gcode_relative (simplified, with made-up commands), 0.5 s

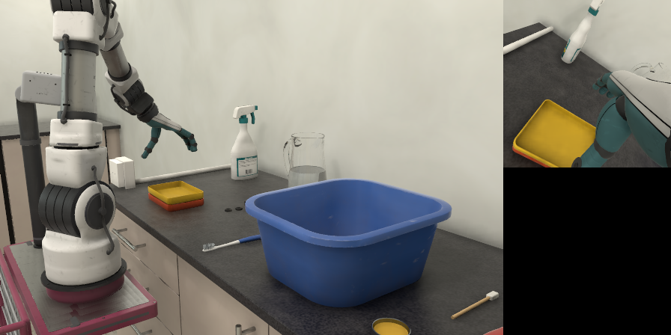R 627 235 155, 3 3 -100, 100 -1 3, 96, tips 15 -29 113, 21 123 113, 4 123 114, -13 123 111. Camera 46 -1088 445, 54 81 -23, 83 -56 -2

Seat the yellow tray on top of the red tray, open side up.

M2
